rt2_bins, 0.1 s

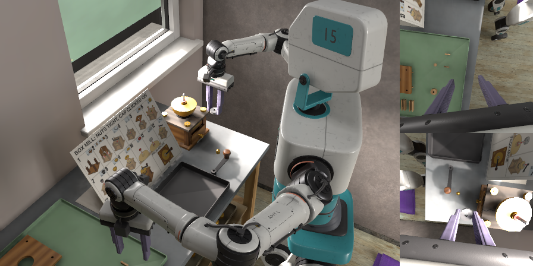R 409 -313 187, 1 0 -100, 94 -33 1, 33. L 470 400 227, 0 0 -100, -100 3 0, 64. Base. Camera 137 1009 1215, 18 -74 -65, -97 -24 0

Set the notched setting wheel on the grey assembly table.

0 114 132 116 128 128 128 210 128 128 128 128 128 128 128 128 128 128
